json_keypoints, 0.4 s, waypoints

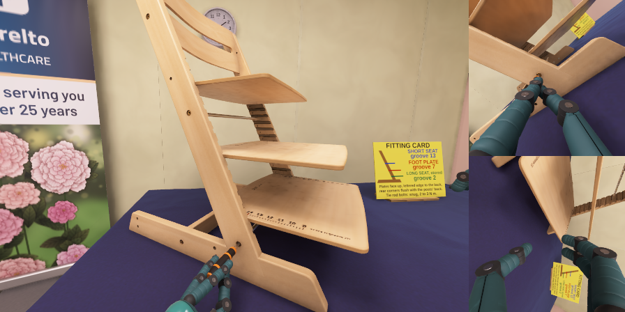R 492 -390 239, 83 25 -50, 47 15 87, 46, tips 0 -32 145, 12 31 147, -12 31 146. L 525 15 76, 89 -45 4, -30 -66 -69, 0, tips 0 -9 147, 12 -15 157, -12 -37 157. Base. Head 0 9. Camera 200 0 361, 99 0 -15, 0 -100 0
{"right": {"points": [391.8, -419.9, 298.0, 476.0, -394.6, 209.8, 507.1, -384.4, 267.2], "thumb": [0.0, -32.1, 145.2], "index": [11.5, 31.0, 146.6], "middle": [-11.5, 31.1, 146.4]}, "left": {"points": [418.2, 69.1, 71.3, 522.3, 8.7, 68.8, 528.4, 21.9, 82.5], "thumb": [0.0, -9.0, 146.9], "index": [11.5, -14.6, 156.8], "middle": [-11.5, -36.5, 157.5]}, "base": [0.0, 0.0, 0.000], "head": [-0.002, 0.150]}

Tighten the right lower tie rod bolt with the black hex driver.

{"right": {"points": [392.8, -420.1, 298.0, 476.9, -394.8, 209.9, 508.0, -384.6, 267.2], "thumb": [0.0, -32.2, 145.2], "index": [11.5, 30.9, 146.7], "middle": [-11.5, 31.3, 146.7]}, "left": {"points": [420.6, 66.4, 73.5, 524.1, 4.8, 71.5, 531.4, 20.1, 82.1], "thumb": [0.0, -39.0, 121.9], "index": [11.5, -34.6, 157.8], "middle": [-11.5, 29.8, 136.0]}, "base": [0.1, -0.1, 0.000]}
